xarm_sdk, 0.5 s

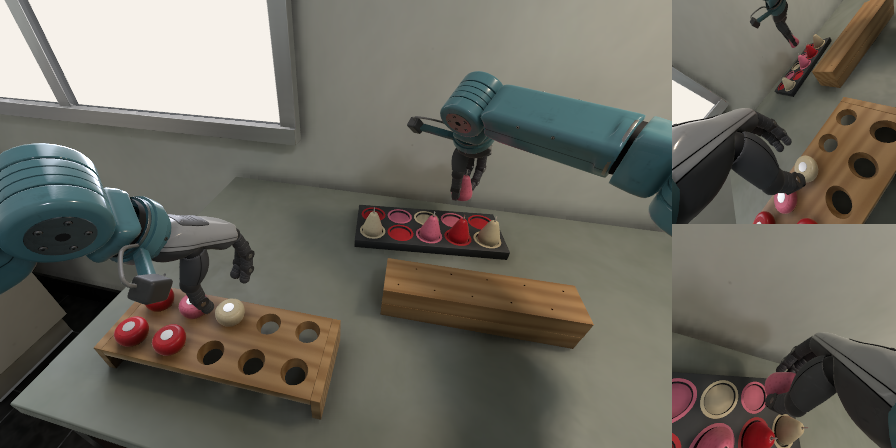R 655 -424 101, 0 0 -100, 53 -85 1, 32, tips 14 22 124, 21 68 126, 4 70 125. L 506 42 112, 0 0 -100, -72 70 0, 45, tips 15 -16 125, 24 -76 125, 6 -77 126. Base. Head -16 38. Camera 190 -24 442, 76 -22 -61, -28 -96 0
right.set_servo_cartesian([655.0, -424.5, 100.7, 179.6, -0.1, 31.8])
right.set_gripper_position(286)
right.move_thumb(14.0, 21.8, 124.4)
right.move_index(20.9, 68.5, 125.5)
right.move_middle(3.7, 69.7, 125.2)
left.set_servo_cartesian([506.1, 42.3, 111.8, -179.8, 0.2, -134.1])
left.set_gripper_position(402)
left.move_thumb(15.4, -16.4, 124.6)
left.move_index(24.3, -76.4, 125.4)
left.move_middle(6.4, -77.2, 125.6)
base.move(0.0, 0.0, 0.0)
head.move(-16.1, 37.9)

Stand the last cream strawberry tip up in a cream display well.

right.set_servo_cartesian([654.6, -422.8, 40.2, 179.7, -0.1, 31.8])
right.set_gripper_position(155)
right.move_thumb(14.9, 38.0, 121.1)
right.move_index(20.4, 58.4, 123.1)
right.move_middle(4.0, 63.4, 123.4)
left.set_servo_cartesian([506.5, 42.4, 68.4, -179.8, 0.2, -134.1])
left.move_thumb(15.4, -16.5, 124.7)
base.move(0.1, 0.0, 0.0)
head.move(-16.2, 37.8)
